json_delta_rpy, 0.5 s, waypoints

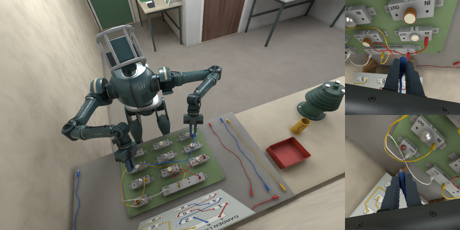R 560 -41 253, 56 -4 -83, -72 48 -50, 12. L 408 312 195, 61 -15 -78, 23 97 -1, 12. Base. Camera 839 192 1005, -60 2 -80, 15 98 -9

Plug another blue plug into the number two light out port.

{"right": {"position": {"x": -11.2, "y": 113.7, "z": -75.7}, "rotation": {"roll": 28.5, "pitch": 3.8, "yaw": -12.9}, "grip": 0.00}, "left": {"position": {"x": -4.8, "y": 35.3, "z": -98.1}, "rotation": {"roll": 0.5, "pitch": 0.5, "yaw": 2.8}, "grip": 0.00}}
